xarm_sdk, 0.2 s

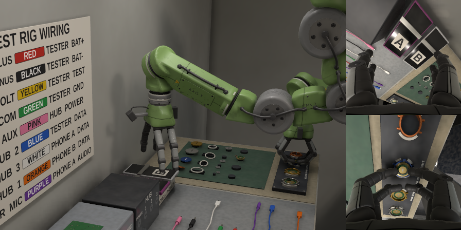R 248 -98 825, -1 0 -100, -85 -53 1, 18, tips 18 -18 132, 18 16 131, -18 10 128, -18 -10 128. L 434 357 932, 1 0 -100, 88 -48 1, 126, tips 18 74 147, 18 -74 147, -18 -74 147, -18 74 147. Base. Camera -363 1279 1412, 61 -74 -29, -77 -64 2
right.set_servo_cartesian([248.2, -97.5, 824.8, 179.6, 0.0, -58.2])
right.set_gripper_position(121)
right.move_thumb(18.4, -17.7, 131.6)
right.move_index(18.4, 16.3, 131.1)
right.move_middle(-18.4, 10.3, 128.4)
right.move_ring(-18.4, -10.4, 128.0)
left.set_servo_cartesian([433.7, 357.4, 932.2, 179.6, 0.0, 61.3])
left.set_gripper_position(850)
left.move_thumb(18.4, 74.0, 146.6)
left.move_index(18.4, -74.1, 146.5)
left.move_middle(-18.4, -74.1, 146.5)
left.move_ring(-18.4, 74.1, 146.5)
base.move(0.0, 0.0, 0.0)

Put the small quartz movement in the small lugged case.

right.set_servo_cartesian([248.2, -97.4, 824.4, 179.6, 0.0, -58.2])
right.set_gripper_position(122)
right.move_thumb(18.4, -18.7, 131.6)
right.move_index(18.4, 17.3, 131.1)
right.move_middle(-18.4, 10.6, 127.6)
right.move_ring(-18.4, -10.6, 127.5)
left.set_servo_cartesian([433.7, 357.4, 932.3, 179.5, 0.0, 61.3])
